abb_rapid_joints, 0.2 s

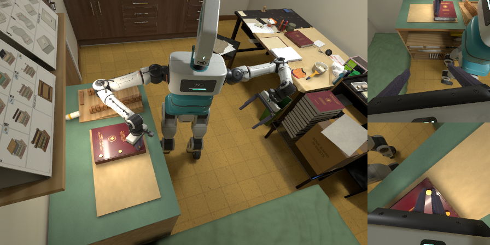R joints 71 74 -72 118 86 -93 167, 382 -341 65, 0 0 -100, 83 -55 0, 17. L joints 55 106 -35 123 -41 80 -44, 307 292 259, 13 -58 -80, -93 -35 10, 128. Torso joints 376. Base. Camera 986 -248 1151, -58 14 -80, 8 99 12
T_ROB_R: MoveAbsJ [71.2,73.7,-71.9,118.2,85.6,-92.7,167.3], vmax, fine, tool0;
T_ROB_R: g_MoveTo 17.5;
T_ROB_L: MoveAbsJ [55.1,106.4,-35.2,123.3,-41.3,79.6,-43.5], vmax, fine, tool0;
T_ROB_L: g_MoveTo 128.0;
Set_torso [376.1];
Set_base [0.0,0.0,0.0];

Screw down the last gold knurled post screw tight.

T_ROB_R: MoveAbsJ [71.4,73.7,-71.7,118.2,85.8,-93.0,167.4], vmax, fine, tool0;
T_ROB_R: g_MoveTo 32.5;
T_ROB_L: MoveAbsJ [55.2,106.5,-35.3,123.4,-41.2,79.5,-43.7], vmax, fine, tool0;
